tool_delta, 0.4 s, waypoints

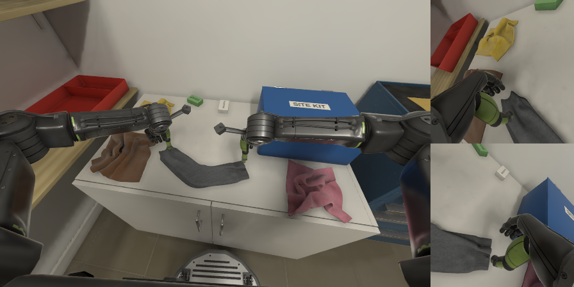R 107 478 373, -1 100 -10, 14 10 99, 54, tips 15 12 124, 21 81 125, 4 82 125, -13 82 122, -28 84 110. L -208 514 452, 5 100 -7, 61 -9 -79, 51, tips 15 -14 124, 21 -79 125, 4 -80 125, -13 -80 121, -27 -82 110. Base. Head 3 49. Camera 573, 0 75 66, 100 0 0

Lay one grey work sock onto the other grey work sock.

R500500500500500500501t500500500i500500500m500500500r500500500l500500500 L498497540500502478501t500500500i500499500m500500499r500500500l500499500 E500500
